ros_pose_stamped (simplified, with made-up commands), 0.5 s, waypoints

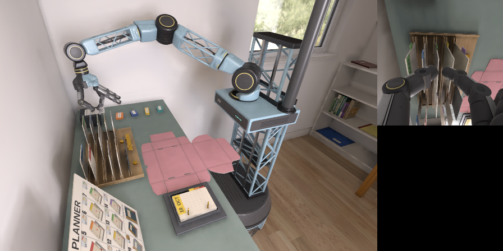R 836 -180 198, -11 9 -99, -99 -2 11, 6, tips 0 -16 176, 30 125 157, 0 13 178, -30 122 159. Base. Camera 728 865 717, -31 -78 -55, -94 35 3
pose: {position: {x: 0.8357, y: -0.1801, z: 0.1984}, orientation: {x: 0.712, y: -0.699, z: -0.073, w: 0.005}}
gripper: {position: 0.0060}
thumb: {thumb_x: 0.0000, thumb_y: -0.0159, thumb_z: 0.1758}
index: {index_x: 0.0303, index_y: 0.1245, index_z: 0.1572}
middle: {middle_x: 0.0000, middle_y: 0.0134, middle_z: 0.1779}
ring: {ring_x: -0.0303, ring_y: 0.1221, ring_z: 0.1593}
base: {forward: 0.0000, left: 0.0000, turn_left: 0.000}

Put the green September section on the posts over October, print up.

pose: {position: {x: 0.8366, y: -0.1773, z: 0.1543}, orientation: {x: 0.712, y: -0.699, z: -0.071, w: 0.005}}
gripper: {position: 0.0063}
thumb: {thumb_x: 0.0000, thumb_y: -0.0163, thumb_z: 0.1760}
index: {index_x: 0.0303, index_y: 0.1246, index_z: 0.1574}
middle: {middle_x: 0.0000, middle_y: 0.0137, middle_z: 0.1779}
ring: {ring_x: -0.0303, ring_y: 0.1258, ring_z: 0.1558}
